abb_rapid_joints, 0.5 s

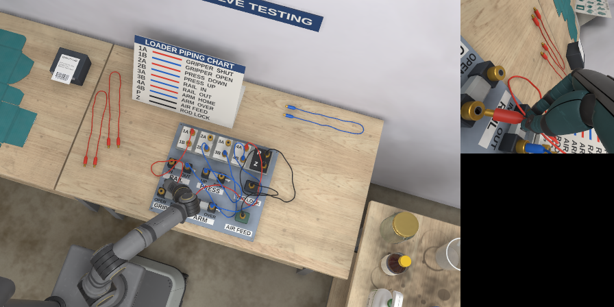R joints 38 16 6 100 46 65 -138, 480 -132 105, 39 -9 -92, 24 97 0, 0, tips 13 34 106, 13 46 106, 5 37 56. Torso joints 494. Base. Camera 109 -419 1957, 28 7 -96, 30 -95 2
MoveAbsJ [38.2,16.3,5.5,99.9,46.2,64.9,-137.9], vmax, fine, tool0;
g_MoveTo 0.0;
Set_thumb [12.6,33.7,105.6];
Set_index [13.4,46.1,106.2];
Set_middle [5.4,37.4,56.3];
Set_torso [493.9];
Set_base [0.0,0.0,0.0];

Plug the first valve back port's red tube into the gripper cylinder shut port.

MoveAbsJ [41.5,9.2,6.3,111.9,56.4,58.5,-154.0], vmax, fine, tool0;
Set_thumb [12.7,42.1,103.1];
Set_index [15.1,34.7,102.3];
Set_middle [5.4,37.5,55.8];
Set_base [-0.1,0.0,0.0];
